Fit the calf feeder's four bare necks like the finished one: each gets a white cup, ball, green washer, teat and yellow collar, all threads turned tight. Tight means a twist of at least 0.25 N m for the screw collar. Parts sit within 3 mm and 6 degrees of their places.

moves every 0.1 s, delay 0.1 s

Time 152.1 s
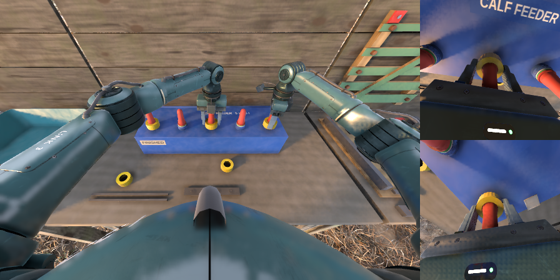C548 R569605366500600499538501593054e598557297 L504605366501600500599499490054e452546311 E500548

R500500500500518500500e501498500 L501499499500519501500
R500500500500518500500 L501499499500519501500
R500500500500517500500 L501499499500517501500
R500500500500511500500 L501499499500510501500
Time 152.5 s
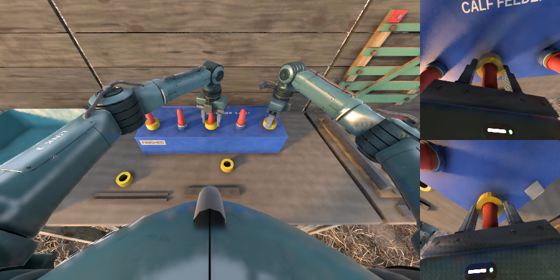C548 R569605366500600500562500579054e598557297 L504605366501600499592499462054e453546311 E500548

hold
hold
R500500500500490500511 L501499499500490501511
R500500500500479500500 L501499499500478500500
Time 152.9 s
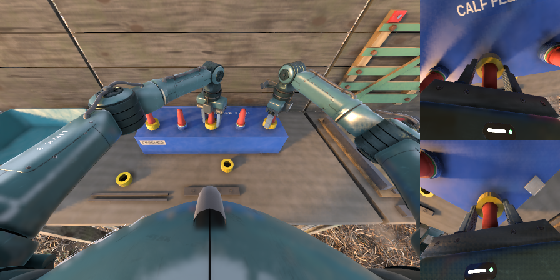C548 R569605366500600500565500576054e598557297 L504605366500600499591499458054e453546311 E500548

R500500500500466500500 L501499499501463500500e500499501
R500500500500455500500 L499500500501451501500
R501500500501450500500 L499500500501446500500
R501501500501449500500 L500501500500445500500e500500499
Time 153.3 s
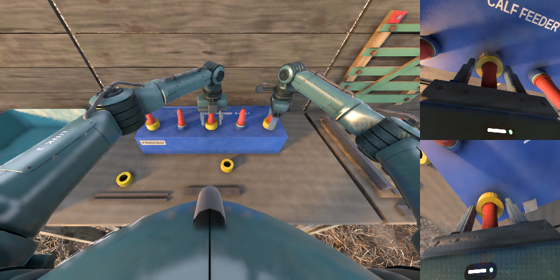C548 R569605366500600499516501599065e598557298 L504605366500600500599500516065e453546311 E500548

R500500500500449500500 L500500500500445499500
R500500500500449499500e501494501 L501500500501445500500
R500500500500449500500 L500500500501445500500
R500500500500449500500 L500500500500445499500
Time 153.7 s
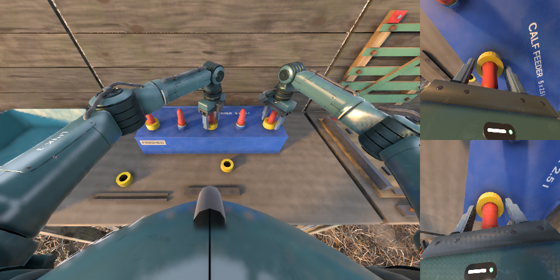C548 R569605366501600500443501582065e598555297 L504605366500600500555500583065e452546311 E500548

R500500500501450500500 L500500500500445499500
R500500500501449500500 L500500500500445500500e501499500
R501500500500449499500e502493500 L500500500501445500500
R500500500500450499500 L500500501501445500500
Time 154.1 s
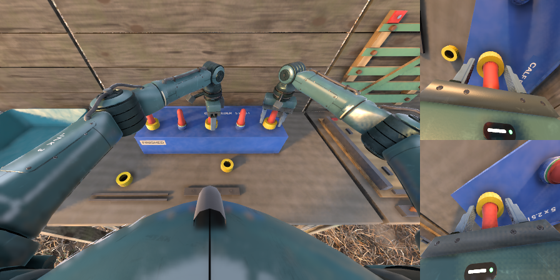C548 R569605366500600500402500520065e599554297 L504605366500600500477500597065e452547311 E500548

R500499500500449500500 L499500500500445500500
R500500500500449500500 L500500499500445499500
R500500500501450500500 L500500500501446499500e499501501
R500500500501449500500 L500500500501446500500
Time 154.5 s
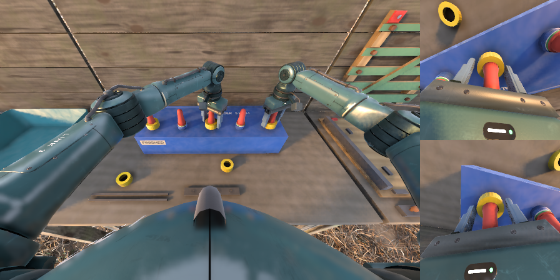C548 R569605366500600500415500448065e599552298 L504605366500600500413500550065e452548311 E500548

R500500500501449500500 L500500500501445500500
R500500500500449499500e501494500 L501500500501445499500
R499500500500449499500 L500500500500445499500e502499501
R500499500501449500500 L499500500500445499500
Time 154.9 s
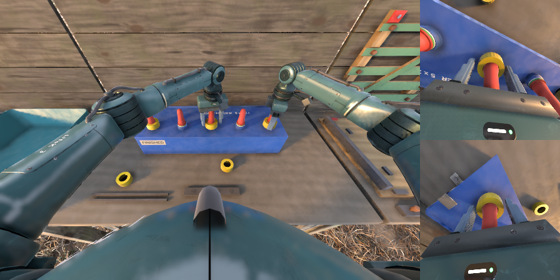C548 R569605366500600500475500403065e600551298 L504605366500600501404500471065e453548310 E500548

R500500500500449500500 L500500500501445500500
R500500500500449500500 L500500500501445500500
R499500500501450500500 L500500500500446500500
R500500500501453500500 L500500500500449499500e501500500
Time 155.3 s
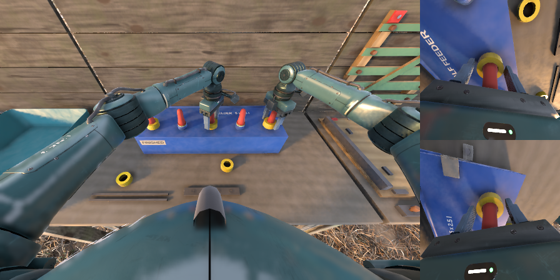C548 R569605366500600500548500412065e600550298 L504605366499600500456500410065e453549310 E500548

R501500500500470500500 L501500500501468500500
R500500500500489500500 L500500500501488500500
hold
hold
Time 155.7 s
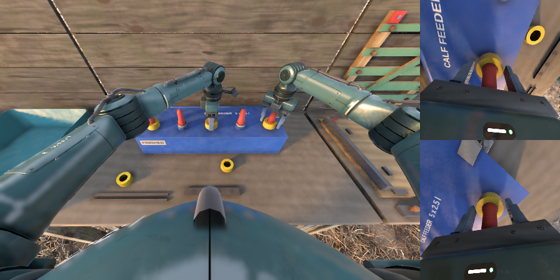C548 R569605366499600500576501435065e600550298 L504605366500600500494500400065e453549310 E500548

R501500500500510500484 L500500500500508500484
R500500500500522500500 L500500500500516500500
R500500500500537500500 L500500500499526500500
R500500500499548500500e500499500 L500500500499534500500
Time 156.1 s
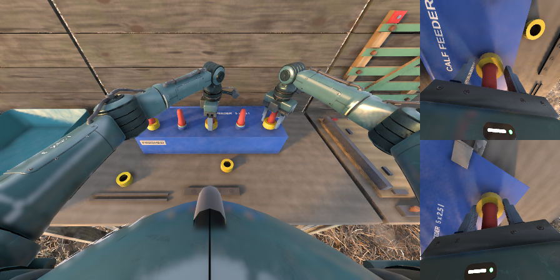C548 R569605366500600501560501420055e600550297 L504605366500600500478500402065e453550310 E500548

R500500500499553500500 L500500500500538501500
R500500500499553500500 L500500500500538501500
R500500500499554500500 L500500501500538500500e499495501
R500500500499554501500 L500500501499538500500
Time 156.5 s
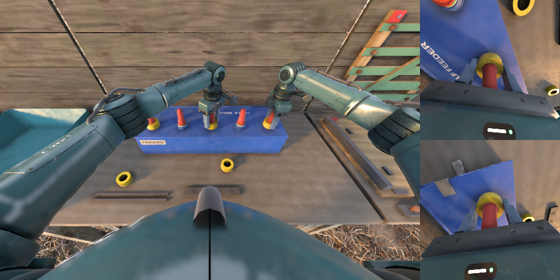C548 R569605366500600501486501401054e600550298 L504605366500600500430500429054e453549310 E500548

R500500500499554501500 L500500501499538500500
R500500500499554501500 L500500501500539501500
R500500500499554501500 L500500502500539501500
R500500500499551501500e499500501 L501500502500537501500
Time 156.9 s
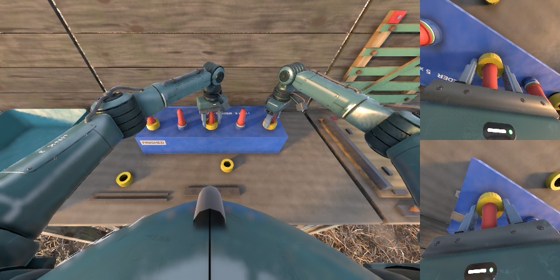C548 R569605366501600501419501441054e600552297 L504605365500600500402500479054e452549311 E500548

R500500500499539501500 L501500502500527501500
R500500500499526501500 L501500502500518501500
R500500500499519501500 L501500502500514501500
R500500500499518501500 L501499502501513500500
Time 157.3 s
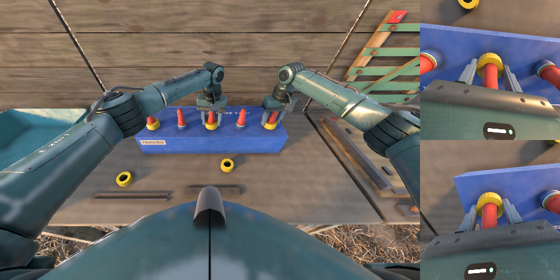C548 R569605366502600500401502490054e599552298 L503605365500600500401500516054e452548311 E500548

R500500500500517501500 L502499502501512500500
R500500500500520501500 L502499502501514500500
R500500500500532501500 L502500502501523500500e501495501
R500500500500546502500 L502500502500533500500
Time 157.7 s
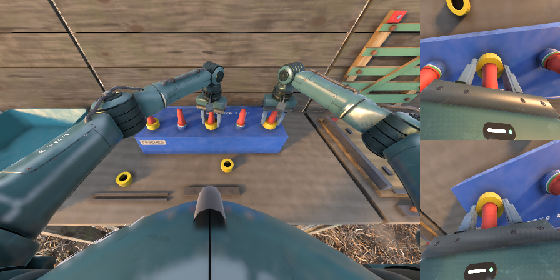C548 R569605366502600500402502520054e599553298 L503605365500600500407500537054e452548311 E500548

R500500500500552502500 L502500502500537500500
R500500500500553501500e500502500 L502500502501538500500
R500500500500554501500 L502500501501539500500
R500500500500554501500 L503499501500539500500
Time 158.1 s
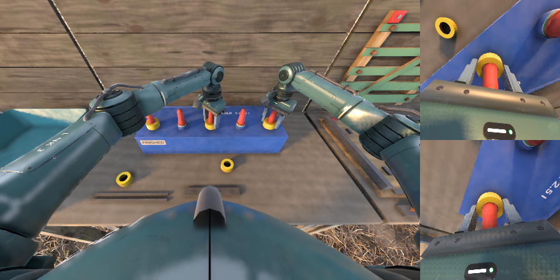C548 R569605366501600500443501582054e598554298 L503605366500600500440500580054e452547311 E500548

R500500500500554501500 L503499501500538500500
R500500500500554501500 L503499501500538500500
R500500500500554501500e500502499 L503499501500539499500
R500500500500550501500 L503499500500536499500
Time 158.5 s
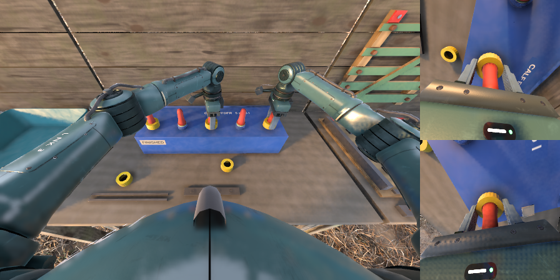C548 R569605366500600499520500598054e598557297 L503605366500600500493500600054e452547311 E500548

R500500500500531500500 L503499500500523499500
R500500500500490500500 L500500500500493500500
hold
hold
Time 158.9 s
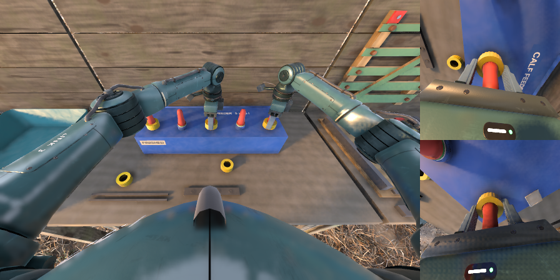C548 R569605366500600500539500592054e598557297 L504605366500600500508500600054e452548311 E500548

hold
hold
R501500500500501500492 L498500500500502501492
R501500500500503500500 L498500500500504501500
R501500500500505500500 L498500500500507501500
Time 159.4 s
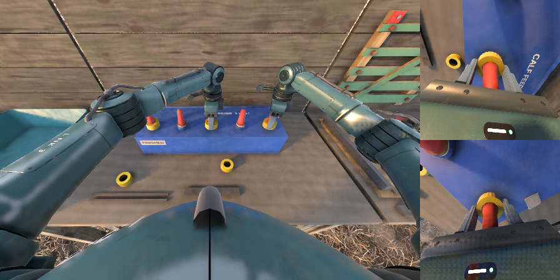C548 R569605366500600500539500592054e598557297 L504605366500600500509500600054e452548311 E500548

R500500500500506500500 L498500500500509500500
R500500500500507500500 L498500500500511500500
R500500500500507500500 L498500500500511501500
R500500500500507500500 L498500500500511501500
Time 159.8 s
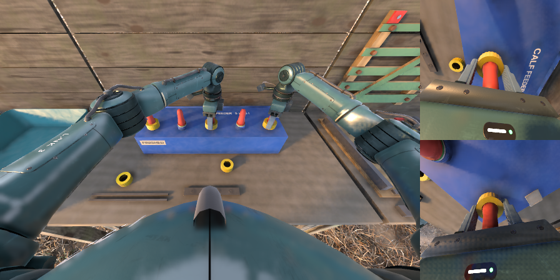C548 R569605366500600500546500589054e598558297 L504605366501600500522500597053e452548311 E500548

R500500500500507500500 L498500500500511501500
R500500500500506500500
L499500500500504500500
hold
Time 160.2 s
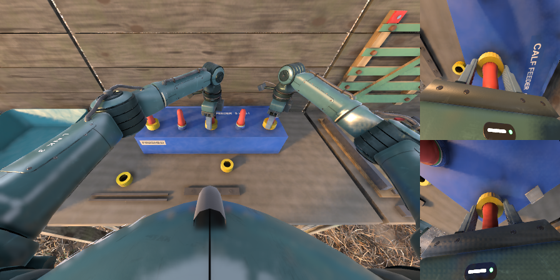C548 R569605366500600500552500586054e597558297 L503605366500600500531500595053e452548311 E500548

hold
R500500500500502500512 L499500500500502501511
hold
L499500500500502500500
hold
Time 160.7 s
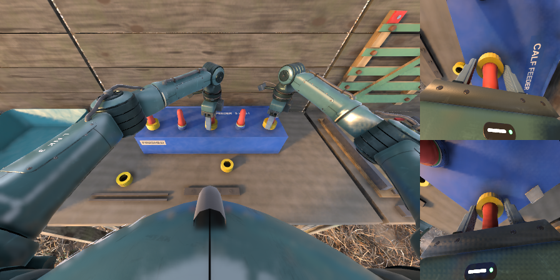C548 R569605366500600500553500585063e598558297 L503605366500600500532500595064e452548311 E500548

R500500500
hold
hold
R500489500 L500491500
R500476499 L500480500
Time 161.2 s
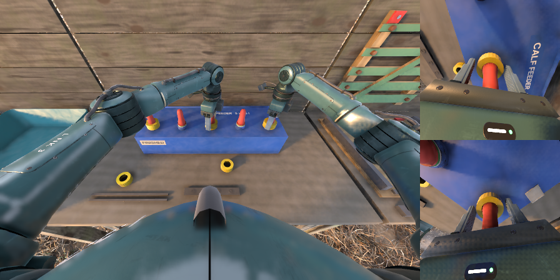C548 R569605366500600500553500585066e598558297 L503605366500600500534500594064e452548311 E500548

R499461498 L500467500
R496454497e500478505 L500459499e497477503
R490452493 L496457497
R486457489 L492462495500499500508
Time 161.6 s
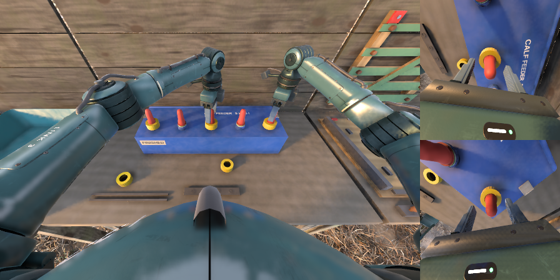C548 R568591365500600500553500585066e598552298 L503592366500600500534500594064e451541311 E500548

R485470489e499485503 L490474494500496500500
R488484492499499500507e502485500 L489486494500492500500
R492493494499496500500e502489500 L486495492500488500500
R494496495500493500500e502492500 L482498490500485500500
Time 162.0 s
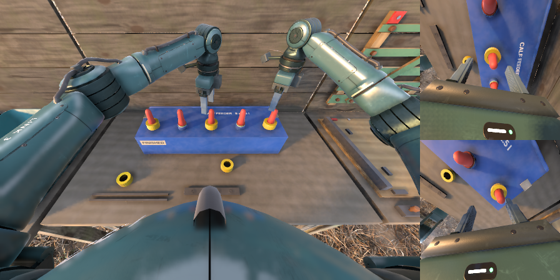C548 R563577361500600500553500585066e598545300 L499581363500600500528500596072e445536312 E500548

R494496495500488500500e502490500 L478499488500484500500
R494496495500484500500e503488499 L476499486500484500500
R494497495500482500500e502489500 L475499486499484500500
R493498495500482500500e501494499 L475499486499484500500
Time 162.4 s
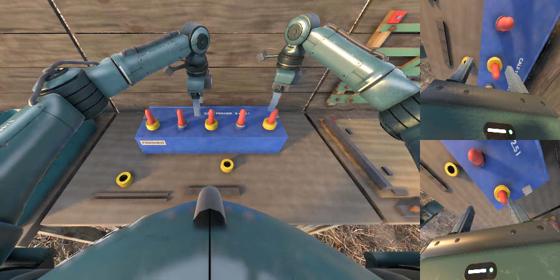C548 R560575359500600500538500593073e599540299 L490580358500600501505499600072e433537311 E500548

R492498495500482500500 L475499486500484500500
R492499494500482500500 L475499486500484500500
R491499493500482500500e501496500 L475500486499485500500
R491499493500483500500 L476499486499485500500
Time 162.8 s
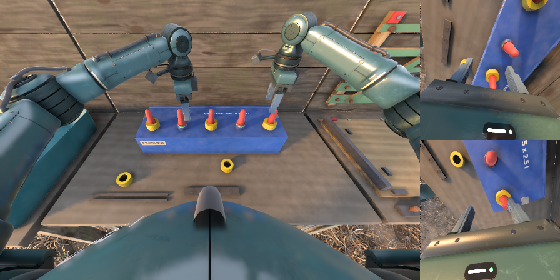C548 R557575357500600500511500599073e599539299 L479579353500600501481499598072e420539308 E500548

R491499494500483500500 L475499486500484500500
R490501493500482500500e500495500 L475499486500484500500e475500489
R490501492500482500500 L475499486500484500500e474494487
R490501492500482500500e500497499 L475498486500484500500e474490486
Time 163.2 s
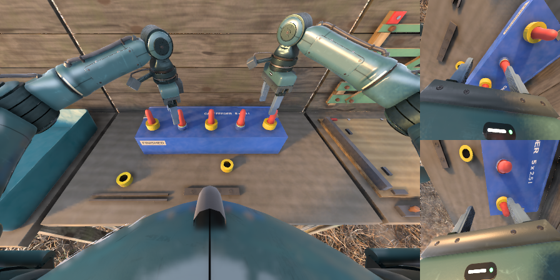C548 R552575354500600500484500599073e600537299 L468579346500600500458500591072e409540304 E500548

R489502492500482500500e498502501 L475498486500484500500e475493485
R488502492500482500500 L475499486499484500500e478498485
R488503492500483500500 L476499487499484500500
R488505491500483500500 L476500487500484500500
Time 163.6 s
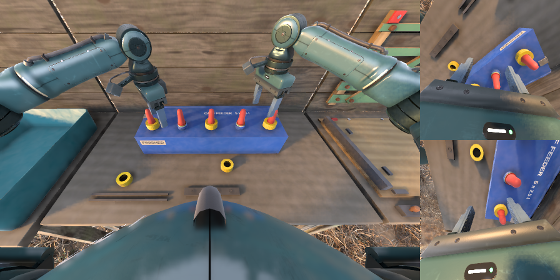C548 R547575351500600500458500591073e599537299 L457578340500600500437500578072e398537297 E500548

R488504491500482500500 L477500487500485500500
R487504490500482500500 L478501487500485500500
R488505491500482500500 L480502488500484500500
R488506492500482500500 L481502489500484500500
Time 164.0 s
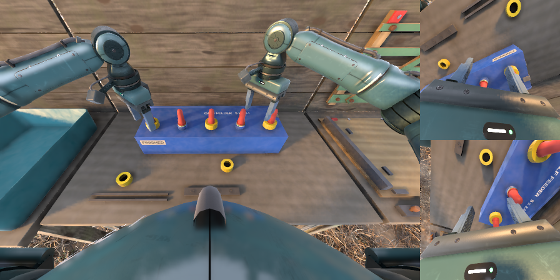C548 R542576347500600500436500577073e598538300 L447578335500600500421500561072e389537290 E500548

R489506492500483500500 L482503490500484500500
R489506492500483500500 L483504491499484500500
R490506493500482500500e498500501 L484504491499484500500
R490507493500482500500 L484505491500484500500
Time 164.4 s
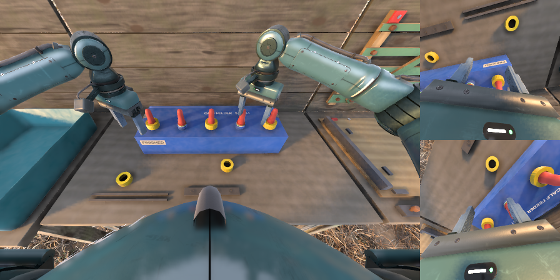C548 R537579343500600500418500557073e597540301 L439579330500600500408500540072e383538283 E500548

R491507493500482500500 L485506492500484500500
R491507493500482500500 L486506492500485500500
R492507494500482500500 L487506493500485500500
R492508494500483500500 L487507493500484500500
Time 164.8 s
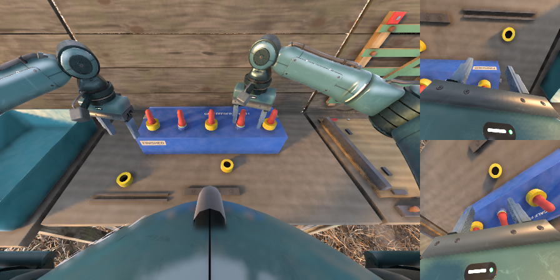C548 R533583340500600500405500532073e595541301 L433582327500600499402500517072e378539277 E500548

R492508495500483500500 L482513490500484500500
R492509495500482500500 L477520487500486500500
R490514493500483500500 L474528486500491500500
R487521490500485500500 L476534486
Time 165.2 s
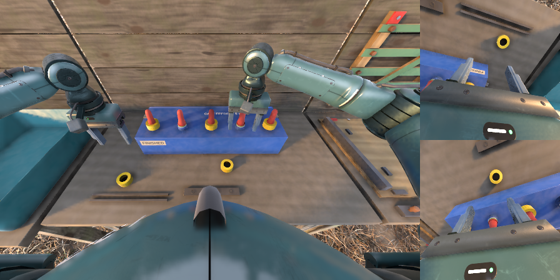C548 R529586338500600500400500506073e594543302 L425588323500600499400500494072e374541268 E500548

R484533489500491500500 L479539488
R484543489e491519502 L483542491
R488549492e494520500 L488544494
R492550495e495527497 L492545496
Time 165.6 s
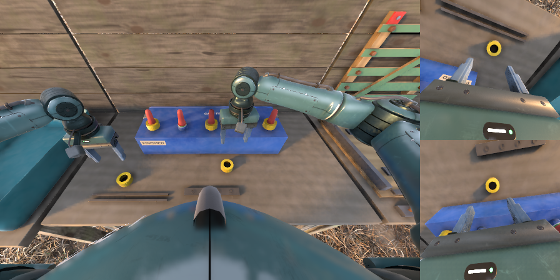C548 R523600333500600500400500491073e591549303 L416604317500600499400500491072e370544259 E500548

R496551498 L495544498
R499547500 L498539499
R500529500 L499524499
hold
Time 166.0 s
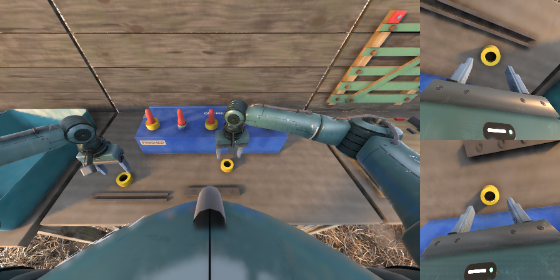C548 R521621332500600500400500492073e589560301 L413622316500600499400500491072e370548258 E500548

R500500500
hold
hold
hold
R500509500 L500508500
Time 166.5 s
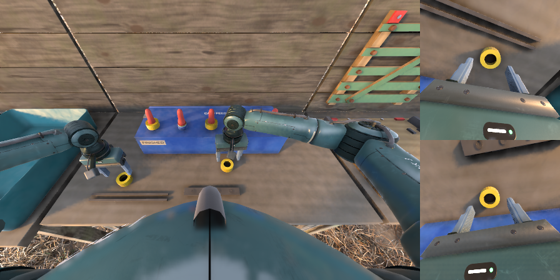C548 R521623332500600500400500492073e589561301 L413624316500600499400500491072e370548258 E500548

R500517500 L500514501
R500514500 L500511500
L500504500
hold
